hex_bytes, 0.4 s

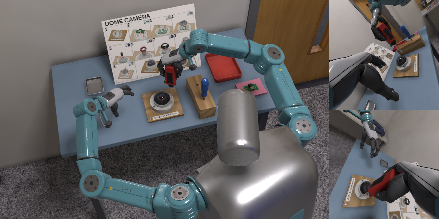R -21 1262 1092, 0 100 0, -96 0 28, 36, tips 15 22 124, 23 73 125, 7 73 125. L -217 1335 1003, 22 93 30, -55 37 -75, 90, tips 15 6 125, 24 -99 126, 6 -100 125. Base. Camera 1487, -3 81 59, 100 4 0

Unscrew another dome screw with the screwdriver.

6CFA3165C7FB7E9830C6C80080080080080080080080080080080080080080080010B800800800800800800800800800800800800
